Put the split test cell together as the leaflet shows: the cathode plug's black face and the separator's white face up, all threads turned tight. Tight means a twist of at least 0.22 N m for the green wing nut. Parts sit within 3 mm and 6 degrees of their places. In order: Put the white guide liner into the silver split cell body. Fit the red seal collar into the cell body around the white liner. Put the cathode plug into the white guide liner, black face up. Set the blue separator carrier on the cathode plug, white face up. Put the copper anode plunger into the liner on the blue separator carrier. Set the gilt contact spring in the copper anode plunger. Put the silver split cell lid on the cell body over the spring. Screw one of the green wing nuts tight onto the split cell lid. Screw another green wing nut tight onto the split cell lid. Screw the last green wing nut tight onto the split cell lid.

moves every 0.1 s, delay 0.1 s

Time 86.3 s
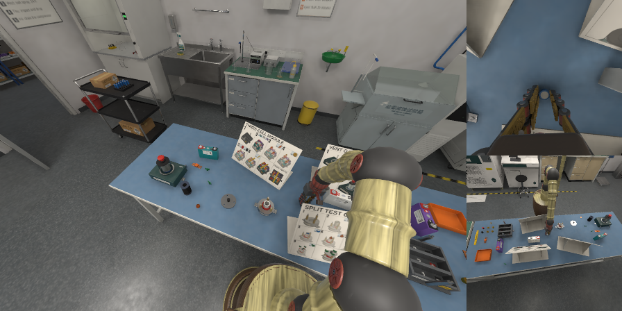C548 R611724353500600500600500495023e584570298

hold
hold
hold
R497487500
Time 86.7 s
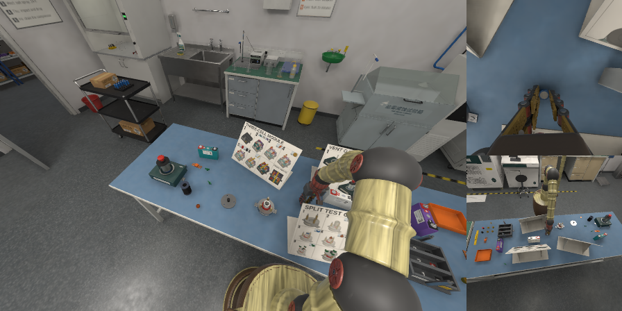C548 R611724353500600500600500495022e584570298

R493474501
R482461503
R471457503
R461456505
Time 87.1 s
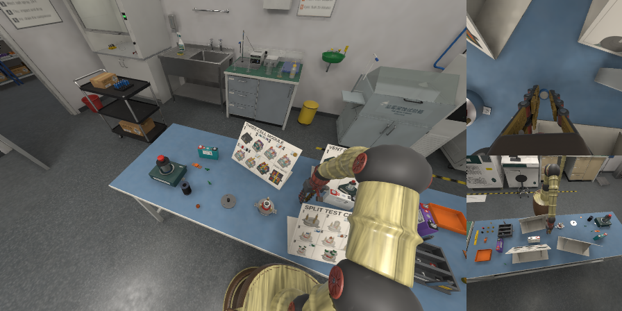C548 R606714354500600500600500495022e581564294

R456458506
R452462504
R450466501
R447471496
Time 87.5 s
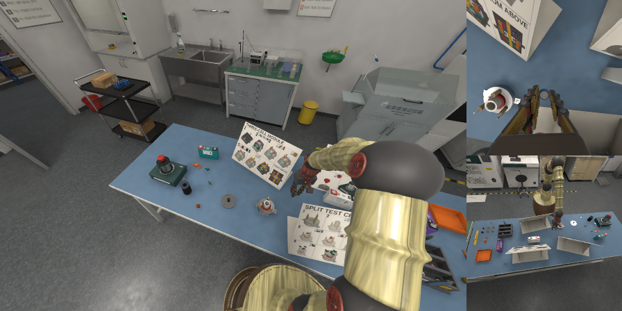C548 R589697357500600500600500495022e570554286

R445477490
R443486485500500501500
R444497482
R450511480
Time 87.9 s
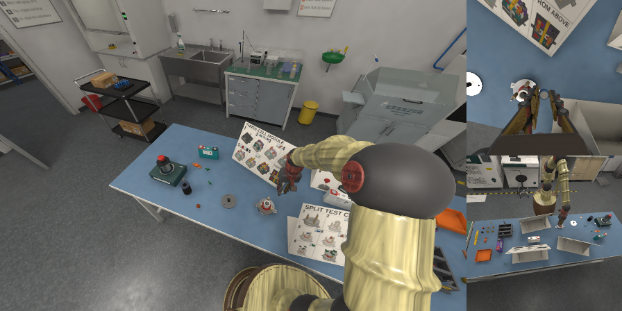C548 R567690353501600500600499495022e560548278

R459522481
R474525486
R487522492
R496513496
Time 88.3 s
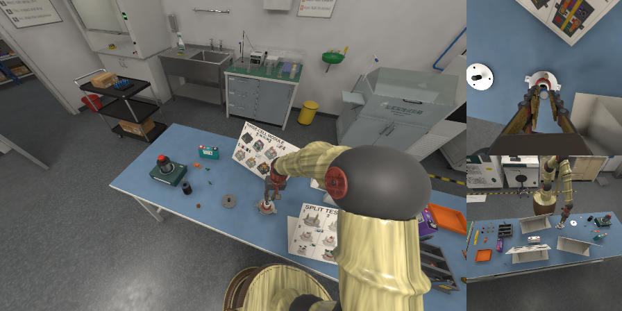C548 R553698347500600500600500495022e554549278

hold
R501499498
hold
hold
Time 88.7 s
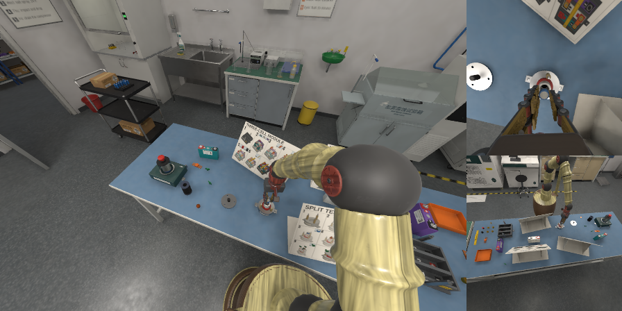C548 R552700347500600500600500495022e553550280

hold
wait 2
R502499498
hold
hold
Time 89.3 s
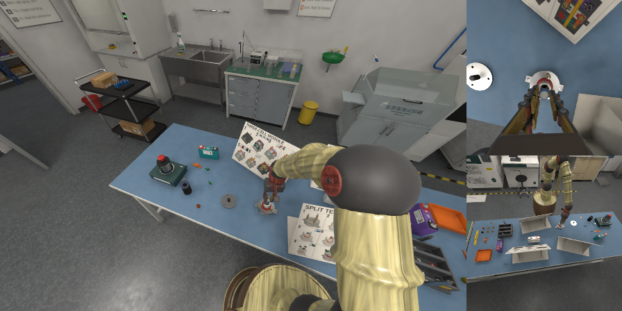C548 R552700347500600500600500495022e553550280

hold
R500505500
R500511500
R500515499
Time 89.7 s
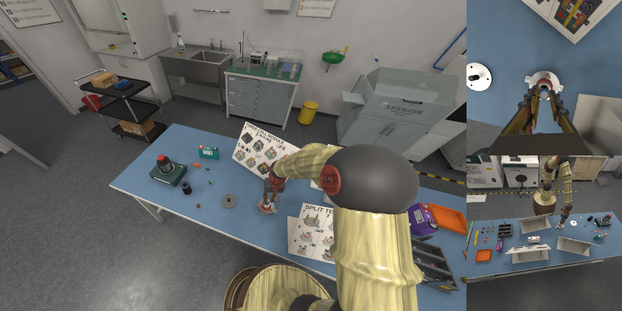C548 R552702347500600500600500495022e553550281

R501512499
R501510499
R501507498
R500504498
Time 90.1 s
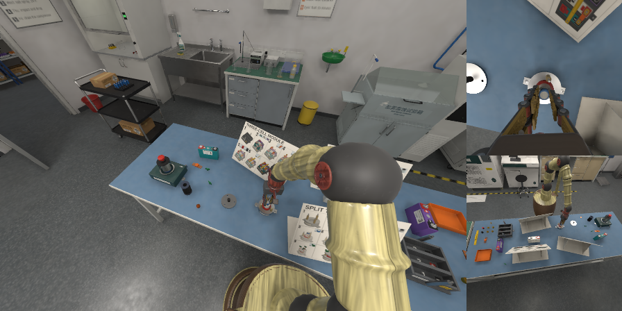C548 R552707347500600500600500495022e553553284

hold
hold
hold
R501499499500500500510
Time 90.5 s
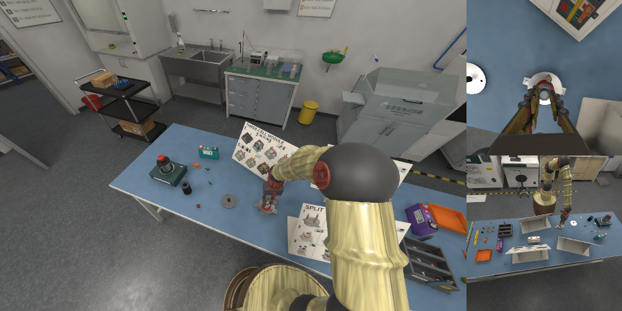C548 R552708347500600500600500495022e553554285

R501499499500500500509
hold
hold
hold
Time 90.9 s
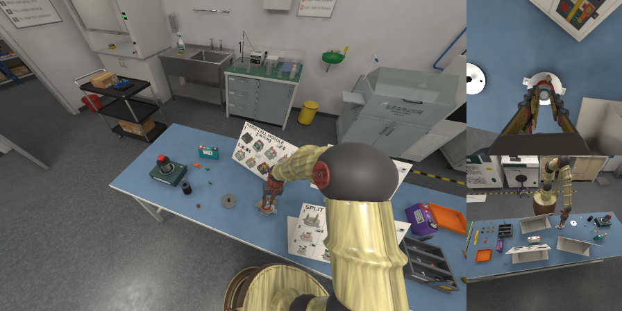C548 R552708347500600500600500495023e553554285

hold
hold
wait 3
R501489498500500500497
R499477499
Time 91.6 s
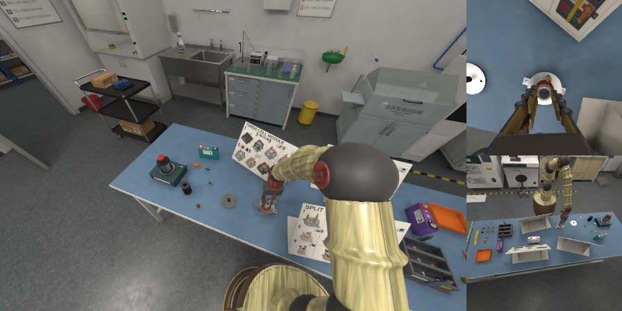C548 R552708347500600500600500495031e553554285

R492465500
R481462499
R467466500500500500500
R455474501
